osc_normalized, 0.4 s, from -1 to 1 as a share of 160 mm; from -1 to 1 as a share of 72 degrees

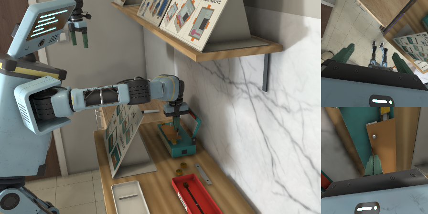R 615 -349 83, 0 1 -100, -89 46 1, 1. L 451 192 454, 0 0 -100, 0 -100 0, 110. Base. Camera -401 -1426 799, 60 70 -38, 74 -67 -5

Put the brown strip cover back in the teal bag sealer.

[0.000, 0.000, 0.000, 0.000, 0.000, 0.000, 0.72, 0.000, 0.000, 0.000, 0.000, 0.000, 0.000, -1.00, 0.000, 0.000, 0.000]
